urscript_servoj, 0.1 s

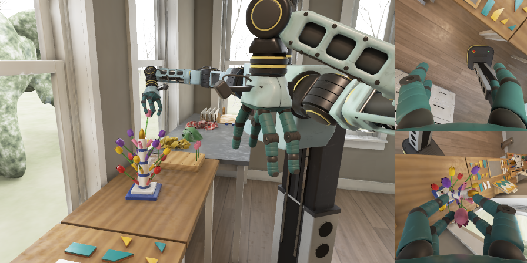R joints 117 92 -114 65 -51 103 108, 372 -529 362, 11 66 -74, 60 55 58, 40, tips 19 -28 131, 19 28 131, -19 19 132, -19 -18 132. L joints 126 91 -92 133 -67 114 -44, 297 331 447, 0 0 -100, 0 -100 0, 112, tips 19 66 131, 19 -66 131, -19 -66 131, -19 66 131. Torso joints 812. Base. Camera 537 721 604, -29 -92 -26, -96 30 1
servoj([2.0442, 1.6121, -1.9971, 1.1335, -0.8868, 1.8001, 1.8897]) # right
rq_move(163) # right
set_thumb([0.019, -0.028, 0.131]) # right
set_index([0.019, 0.028, 0.131]) # right
set_middle([-0.019, 0.019, 0.132]) # right
set_ring([-0.019, -0.018, 0.132]) # right
servoj([2.1929, 1.5932, -1.6118, 2.3142, -1.1626, 1.9978, -0.7603]) # left
rq_move(0) # left
set_thumb([0.019, 0.066, 0.131]) # left
set_index([0.019, -0.066, 0.131]) # left
set_middle([-0.019, -0.066, 0.131]) # left
set_ring([-0.019, 0.066, 0.131]) # left
set_torso([0.812])
set_base([0.000, 0.000, 0.0000])

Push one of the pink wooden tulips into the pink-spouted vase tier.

servoj([2.0166, 1.6212, -2.0173, 1.1813, -0.8685, 1.7401, 1.8911]) # right
rq_move(162) # right
set_thumb([0.018, -0.028, 0.131]) # right
set_index([0.019, 0.029, 0.131]) # right
set_middle([-0.019, 0.004, 0.126]) # right
set_ring([-0.019, -0.004, 0.126]) # right
set_base([0.000, 0.000, -0.0001])
